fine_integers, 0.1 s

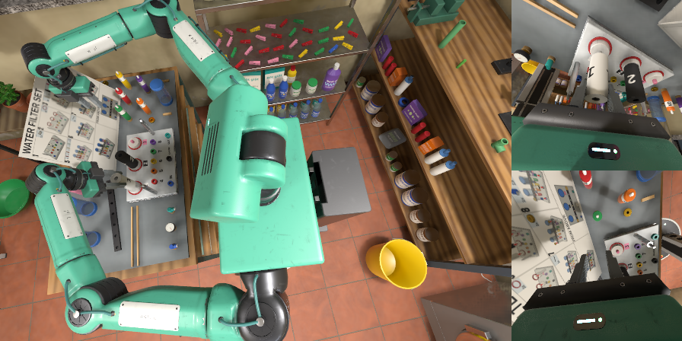R 628 -439 1127, 0 -1 -100, -100 6 0, 35. L 548 -163 1055, -46 -20 -87, 38 -92 1, 37. Base. Camera 73 113 1836, -2 -31 -95, -99 10 -1
62849,-43925,112728,21542,-22771,103,3460,54775,-16275,105529,28783,5739,-7704,3678,0,0,0

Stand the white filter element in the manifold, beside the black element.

62845,-43921,112732,21542,-22773,103,3460,54776,-16113,105174,28783,5740,-7705,3384,-1,4,4
